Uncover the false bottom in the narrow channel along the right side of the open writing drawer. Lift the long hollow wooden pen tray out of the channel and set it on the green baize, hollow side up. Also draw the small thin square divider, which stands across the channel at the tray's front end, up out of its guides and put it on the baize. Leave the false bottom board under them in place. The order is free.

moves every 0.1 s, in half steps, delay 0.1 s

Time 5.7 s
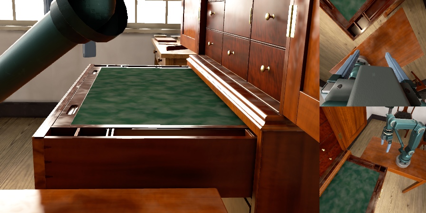C514 R466519402500600500575500434080

hold
R510504508502504498500
R528510520502510494479
R559522537506522488500
R589534557510534480460
R611548571514546472471
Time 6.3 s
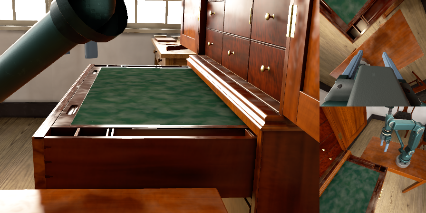C514 R470520404503600501573499431059

R625560578518556466474
R627570580519560462500
R627576578519562462500
R623584576519562462500
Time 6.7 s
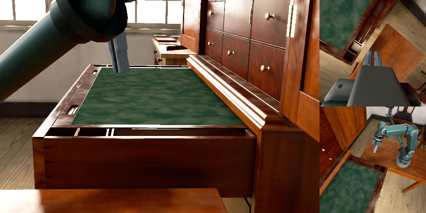C514 R487529415519598506551495414008

R619590572519560462500
R607598567518552466500
R595604561516542472500
R575600549512530480500
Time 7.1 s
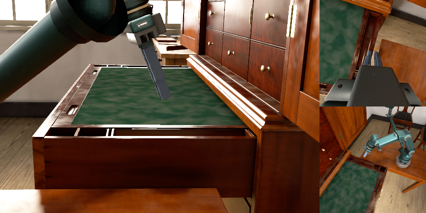C514 R506542426539592505520496402008

R552588535
R532570522
R518552512
R508534506
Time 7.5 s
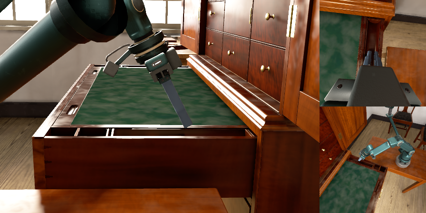C514 R515556433547588503507500400008

hold
hold
R500502500
hold
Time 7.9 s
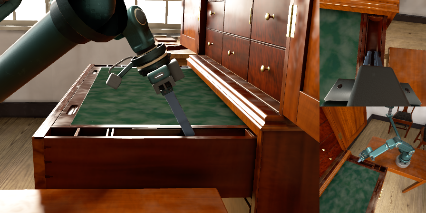C514 R516560433548588503507500400008

hold
R500498500500500500514
hold
R500496500
hold
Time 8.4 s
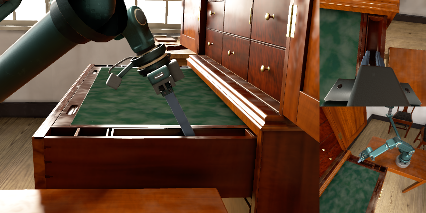C514 R516561433548588503507500400018

R502492500500500502500
R502488500500500506500
R500476498498500512500
R494464500498500516500
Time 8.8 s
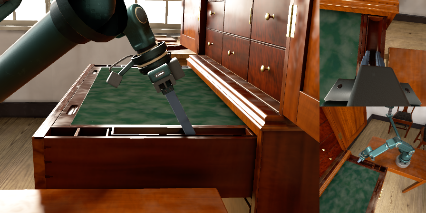C514 R517560433547588503507500400018

R480448498498500516500
R466438498
R456428499500500498500
R456428499502500488500
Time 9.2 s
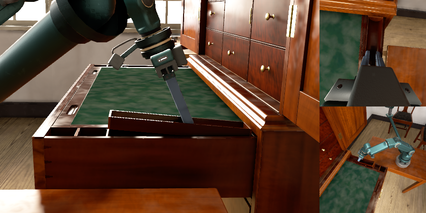C514 R514553433540592503507500400018

R466446498
R482468498
R492488498500500496500
hold
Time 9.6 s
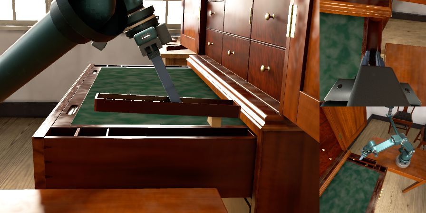C514 R509544433544590503507500400018

hold
R500498500
R500498504
R496496518500500498500
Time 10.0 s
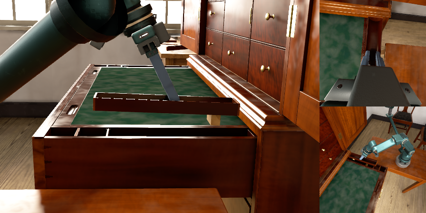C514 R508543433545589503507500400018

R491498540500500494500
R481500572500500488500
R473508596502500482500
R471518602502500478500
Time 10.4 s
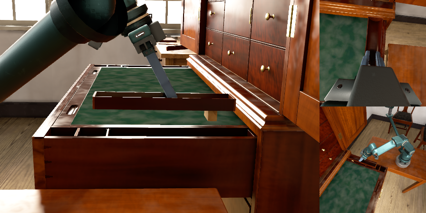C514 R507543439548587503507500400018

R473530592502500480500
R481534566502498486500
R489532542502498492500
R494526522
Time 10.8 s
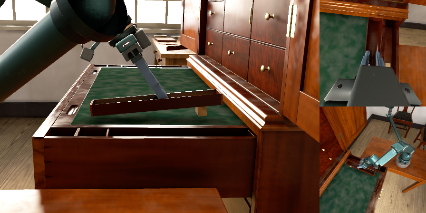C514 R503547453557582503507499400018

R498520510
hold
hold
hold
